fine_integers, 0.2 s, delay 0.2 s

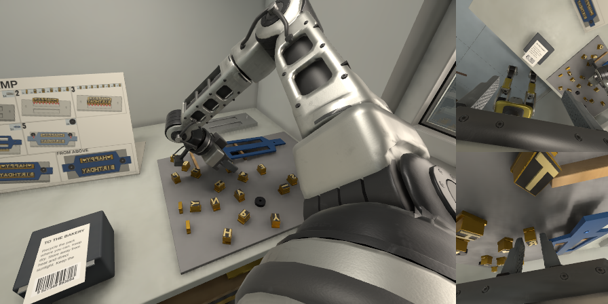R 361 -466 893, -32 -56 -77, 87 -50 0, 28. L 402 -42 1276, 0 0 -100, 0 -100 0, 110. Base. Head -55 35. Camera 91 -72 1277, 47 -67 -58, -82 -58 0
36099,-46568,89269,23056,13368,-8386,2792,40163,-4159,127590,31407,4,6,11000,0,0,0,-9533,6149

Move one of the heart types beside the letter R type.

36035,-46629,90807,23058,13368,-8391,2792,40190,-4171,127575,31409,2,6,11000,-13,12,2,-9530,6149
